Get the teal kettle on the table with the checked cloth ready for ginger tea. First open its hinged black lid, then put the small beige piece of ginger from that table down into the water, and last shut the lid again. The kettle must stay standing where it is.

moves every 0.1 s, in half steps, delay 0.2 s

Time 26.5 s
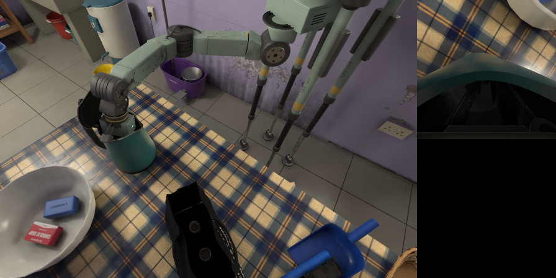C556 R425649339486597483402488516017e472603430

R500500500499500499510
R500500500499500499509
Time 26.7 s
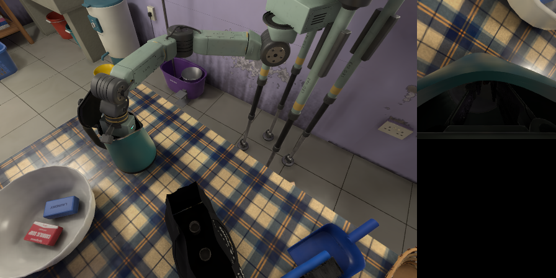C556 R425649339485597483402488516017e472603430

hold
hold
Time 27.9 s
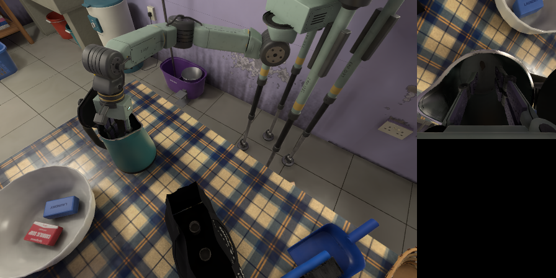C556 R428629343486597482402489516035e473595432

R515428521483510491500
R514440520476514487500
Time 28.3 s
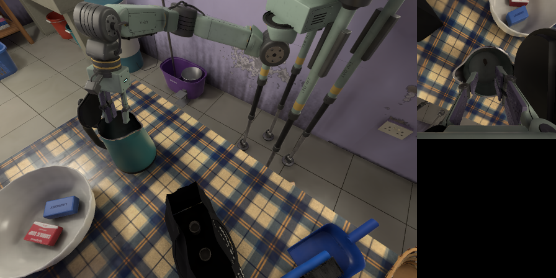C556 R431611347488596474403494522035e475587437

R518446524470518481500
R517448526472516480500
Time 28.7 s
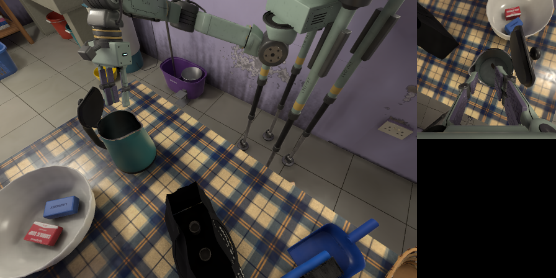C556 R435599352495589454407512534035e475589448

R487456532473514479500
R471464531472514477500
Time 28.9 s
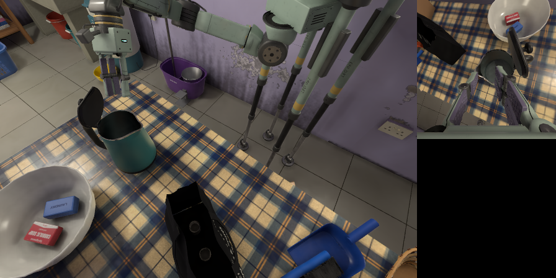C556 R436593356498584445410523538035e476590453

R456478527472514477500
R445490521473514476500
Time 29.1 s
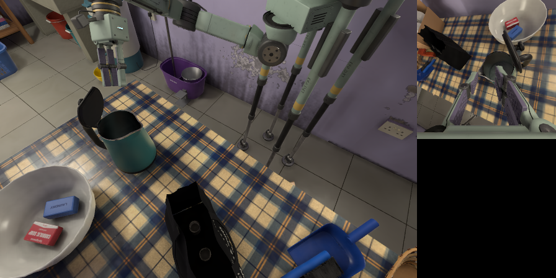C556 R434588359501578437415534540035e477592457

R441500514473512476500
R439506509473510476500
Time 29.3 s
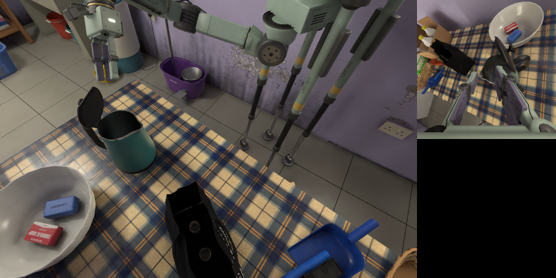C556 R429586362504570429420545540035e477596459

R441510505475510474500
R441514500475510474500
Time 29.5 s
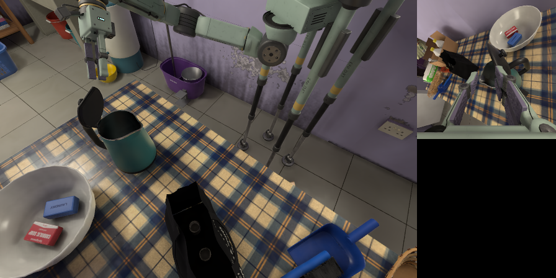C556 R423586363507562422427556538035e476599458

R444520488475510474500
R449524480476508473500
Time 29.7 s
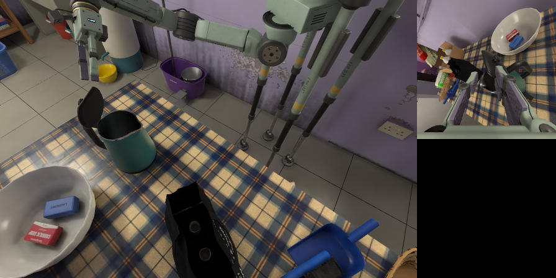C556 R416587364510554416434567535035e475602456

R465528470480506477500
R480528460483506483500
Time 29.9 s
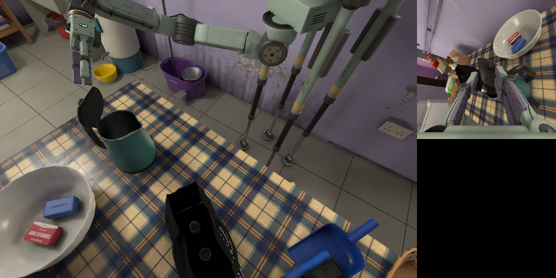C556 R410590363512544411442576530035e474606453

R495528455489504489500
R505524456
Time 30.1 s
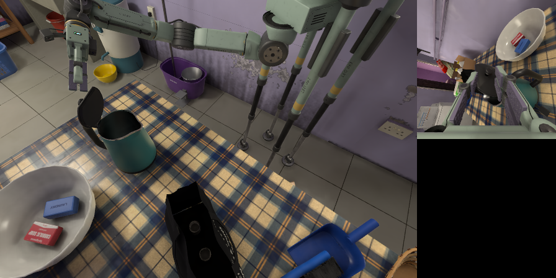C556 R407594358514535407451583524035e473611448

R510518465
R510512476
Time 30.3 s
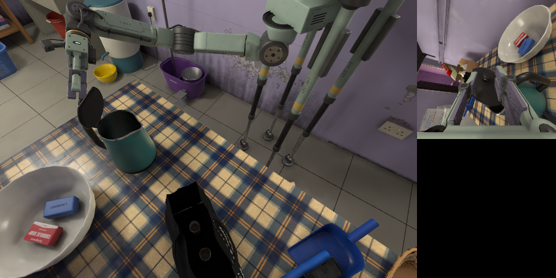C556 R407596353514533407453585523035e472613446

R504508487
R501502496
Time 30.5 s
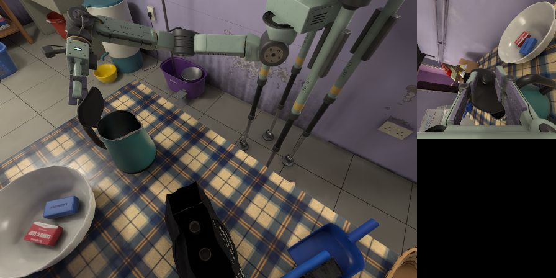C556 R408598351514533407452585523035e472614445

hold
hold
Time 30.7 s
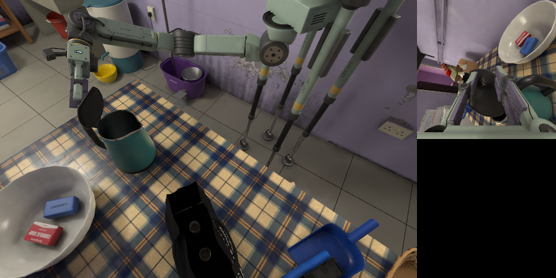C556 R408598349514533407452585523035e472615445

R500500500499500499482
hold
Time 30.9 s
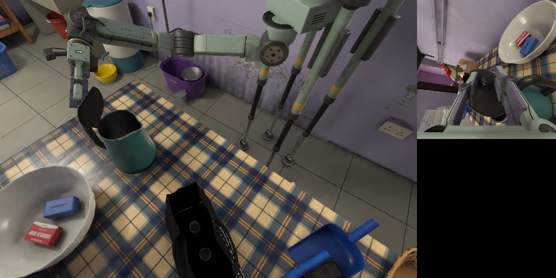C556 R408598349514533407452585523035e472615445

hold
hold
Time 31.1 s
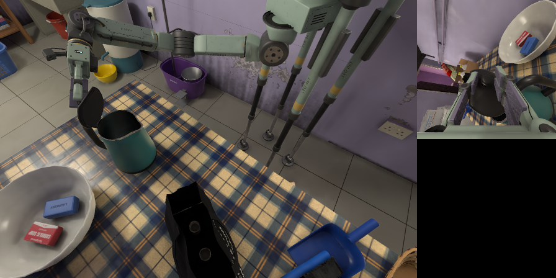C556 R408598349514533407453585523031e472615445

hold
hold
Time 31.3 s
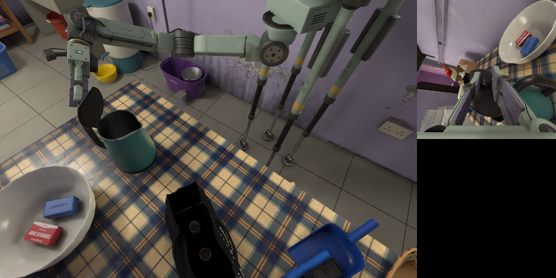C556 R408598349514533407453585523022e472615445

R500500500500500500494
hold
hold
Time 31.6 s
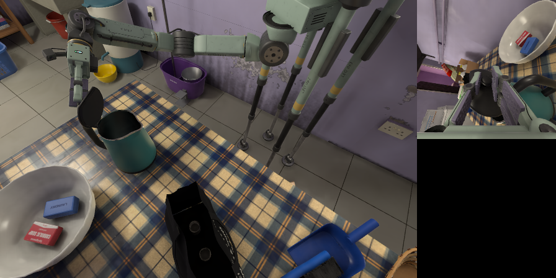C556 R408598349514533407453585523021e472615445

hold
hold
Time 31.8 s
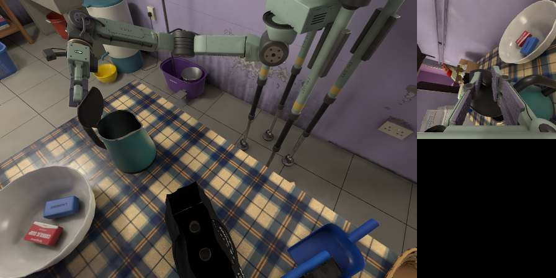C556 R408598349514533407453585523021e472615445

R504498501501502507500
R511496500503502514500
R518496499504502524500
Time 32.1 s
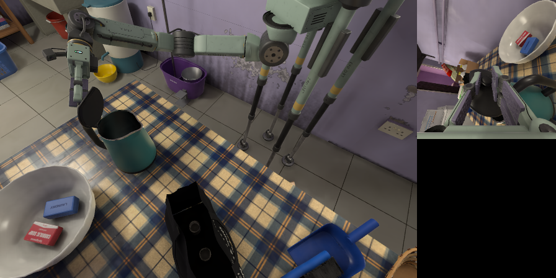C556 R408598349514533407452585523021e472615445

R525496497504500533500e505516528
R528498497507498535500e507514527
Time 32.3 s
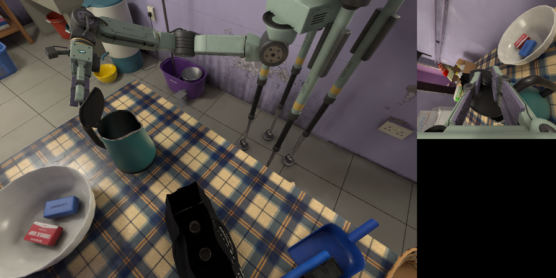C556 R410598349510535407446581524021e473616447

R528500497507498535500
R528502497505498537500
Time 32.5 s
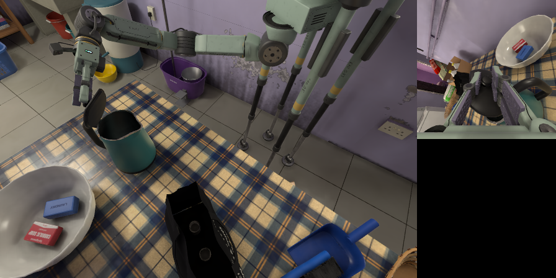C556 R413598349505538408436572526021e474618451

R528504497504498535500
R528506497505498534500
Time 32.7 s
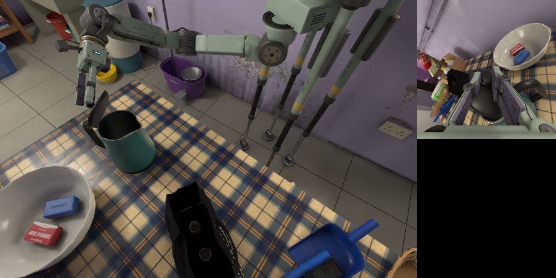C556 R416598348498541409424559528021e475620456

R528508497504498535500
R527508496504498535500
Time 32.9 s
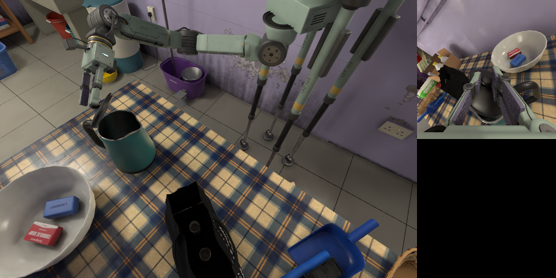C556 R419598348492542410417547529021e476621459

R525510497505498534500
R525512497505498537500
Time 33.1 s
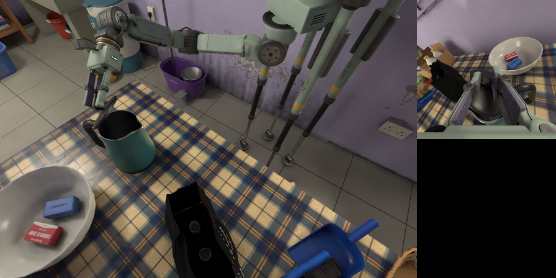C556 R422599348488543410412538530021e477622461

R525514497505498537500
R523516497504498535500
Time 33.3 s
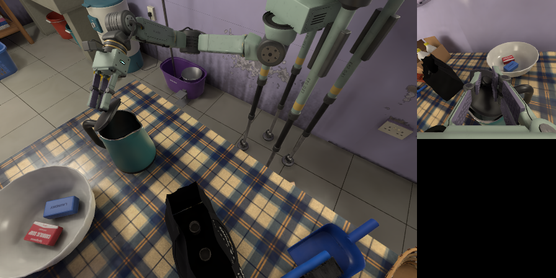C556 R424601347482542411408524531021e478623464

R523516497505498534500
R521518499507498535500
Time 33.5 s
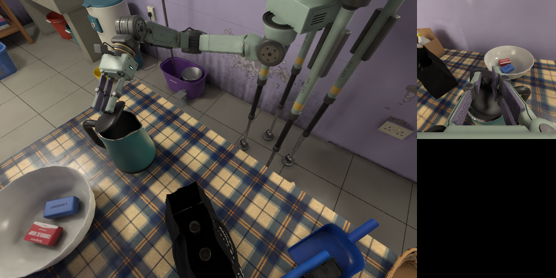C556 R427602347476541412405510531021e479625466

R520520497505498537500
R518522499505498537500
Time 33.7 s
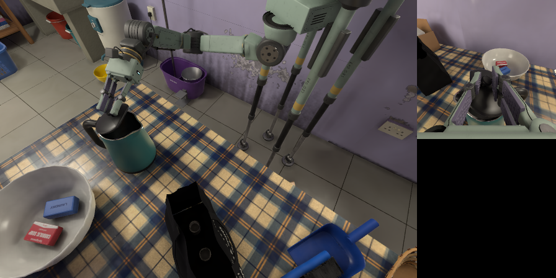C556 R430605346469539413405493531021e481628470

R516522499505498534500
R513518499504498527500
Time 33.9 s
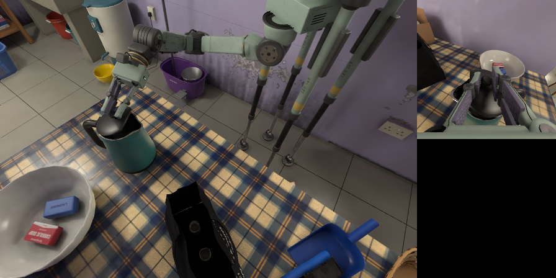C556 R432608346463536414407478530021e483630472

R508516500504500521500
R506518500504500510500
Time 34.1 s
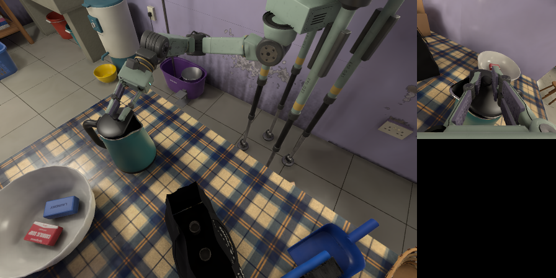C556 R433609346460533414410470530021e483631473

R503524500506498503500
R500532500509498497500
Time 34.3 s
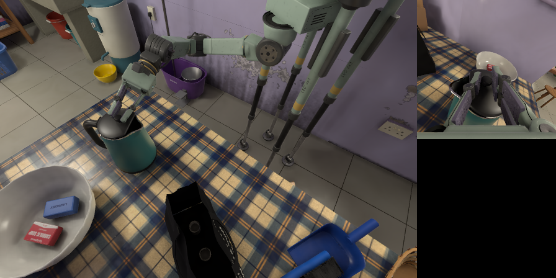C556 R433610346458531415412464530021e484633474

R499542499510500493500
R497546500511500489500
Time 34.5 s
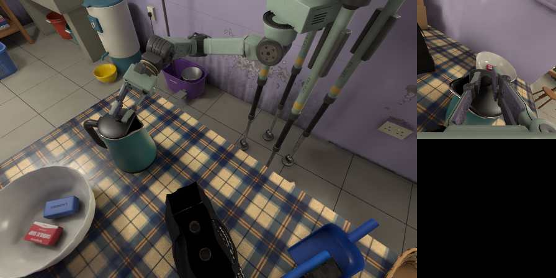C556 R434611346458531415413461529021e485634474

R496554499513500487500
R496556496
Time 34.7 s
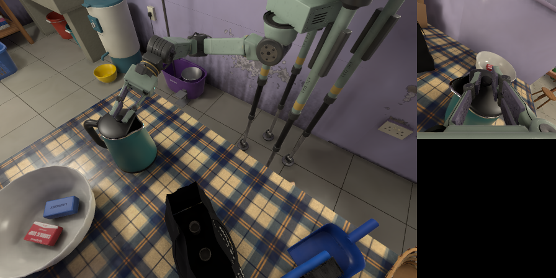C556 R434611346458531415413460529021e485634474

R496556496513502487500
R496546496510502487500
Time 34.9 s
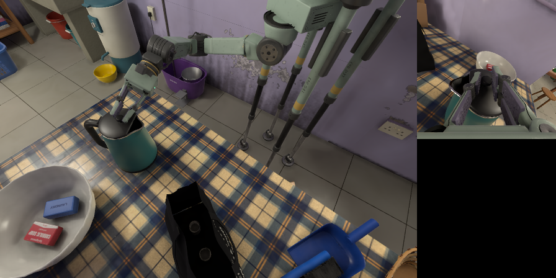C556 R434611346458531415413460528021e485634474

R496534496506500489500
R496522496501500490500
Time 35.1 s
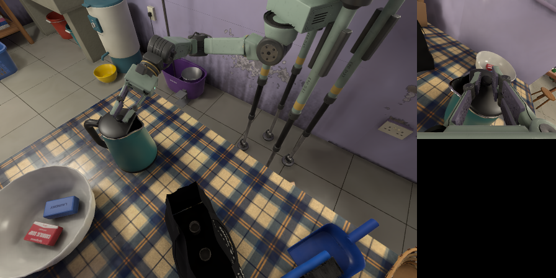C556 R434611346457531415413460529021e485634474

R496514496500500492500
R496512496
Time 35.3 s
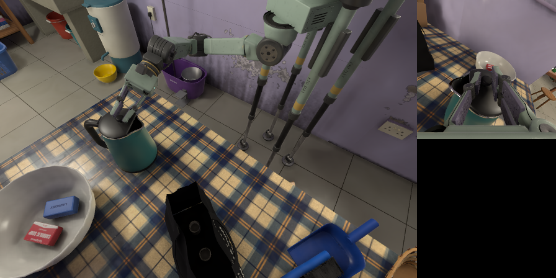C556 R434611346458531415413460529021e485634474

R496510496
hold
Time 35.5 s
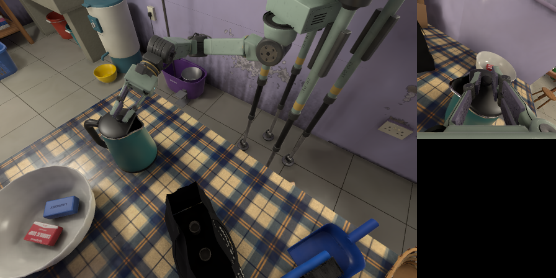C556 R434611346458531415413461529021e485634474

hold
R497510497501500496510
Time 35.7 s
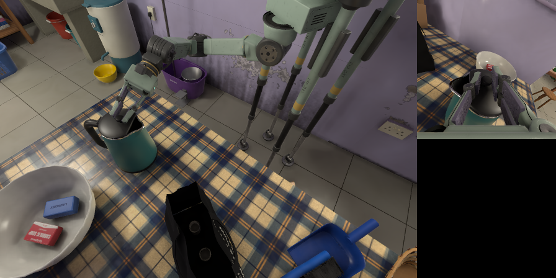C556 R434611346458531415413461529021e485634474

hold
hold
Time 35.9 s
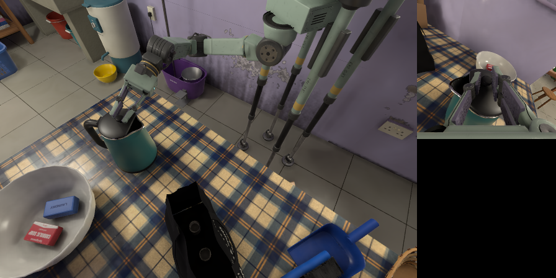C556 R434611346458531415413461529022e485634474

hold
hold
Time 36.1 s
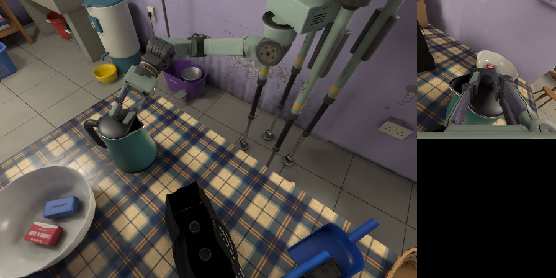C556 R434612346458532415412462529029e485634474

hold
hold
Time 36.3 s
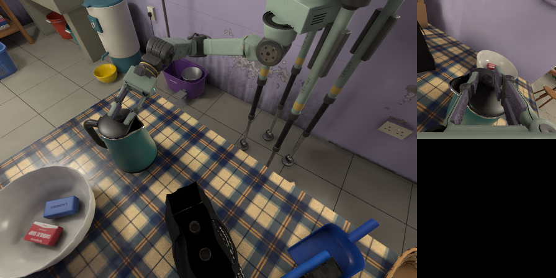C556 R434612346458532415412462529031e485634474

hold
R507486507500500500538
R514470514
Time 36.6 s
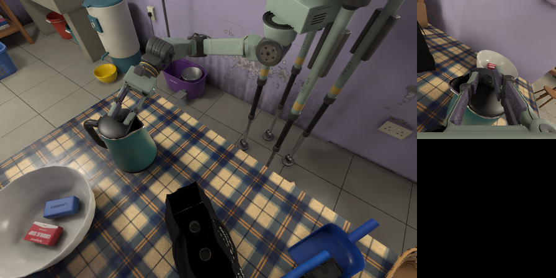C556 R434612346458532415412462529031e485634474

R521450521
R525436526
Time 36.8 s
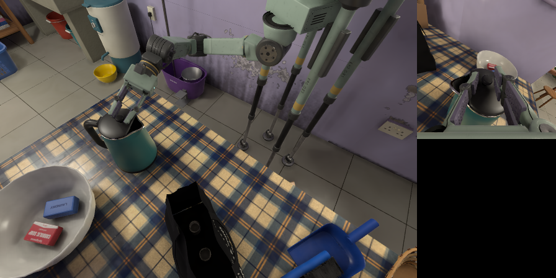C556 R435609347458532415412462529035e485632475

R525426526
R524424524
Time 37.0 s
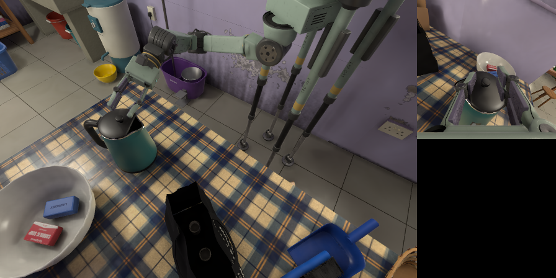C556 R438602350458532415412462529051e485628477

R521434519
R515450516
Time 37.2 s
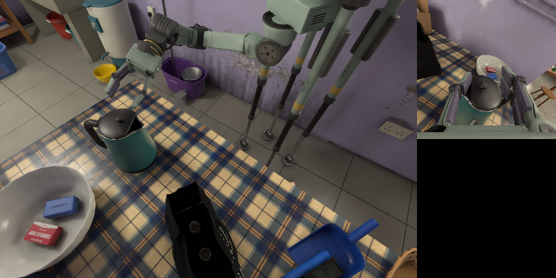C556 R440596352458532415412462529064e485626478

R510468510
R506480506
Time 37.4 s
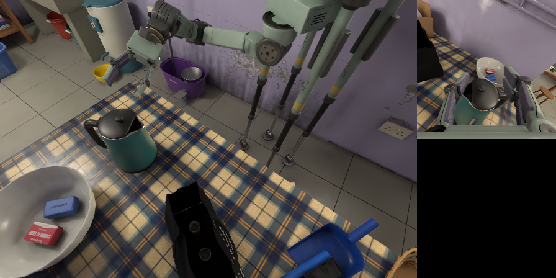C556 R442589354458532415412462529069e484621479

R503490503
R501494501
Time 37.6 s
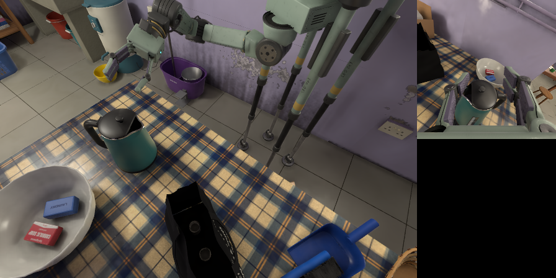C556 R443586355458533415412462529069e485618479

hold
hold
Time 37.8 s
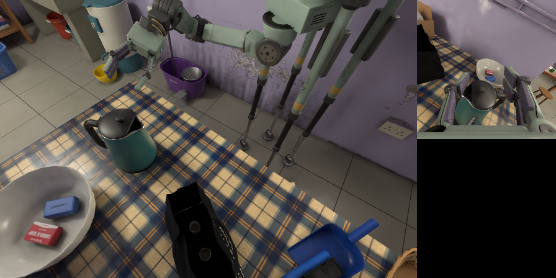C556 R443585355458532415412462529069e484618479

hold
hold
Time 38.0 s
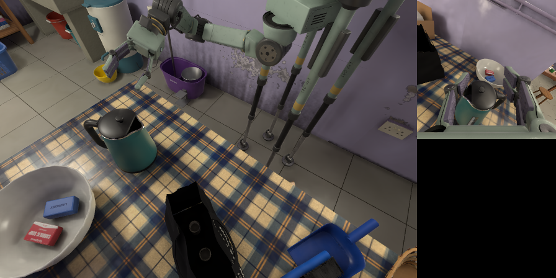C556 R443585355458532415412462529069e484617479

hold
hold
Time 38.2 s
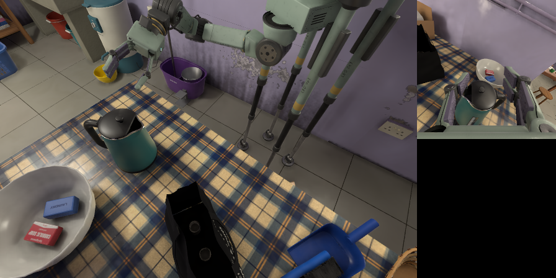C556 R443585355458532415412462529069e484617479

hold
hold
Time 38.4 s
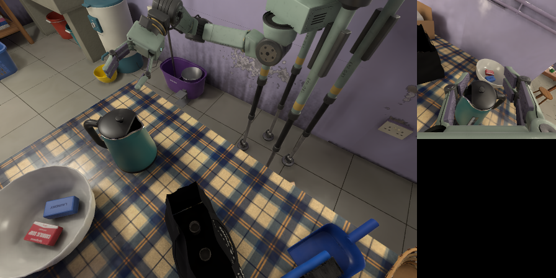C556 R443585355458532415412462529069e484617479

hold
hold
